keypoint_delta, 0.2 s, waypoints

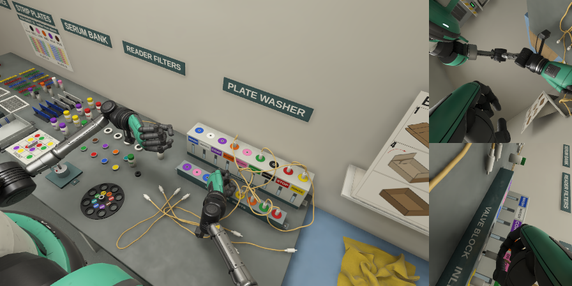R 104 679 497, 74 40 55, -59 -2 81, 0, tips 17 38 106, 19 52 108, 6 45 63, -10 43 55, -22 42 50. L -81 475 495, 99 -10 4, -4 0 100, 6, tips 17 -32 106, 18 -62 108, 6 -44 74, -10 -40 66, -21 -39 59. Base. Camera 754, 5 70 71, 100 -7 0

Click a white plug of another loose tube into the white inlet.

R500506499501502499501502499t503518489i503483488m500500500r500500500l500500501 L501500501500501495499501504t500500500i500500500m499500500r500500500l500500500 B500500500
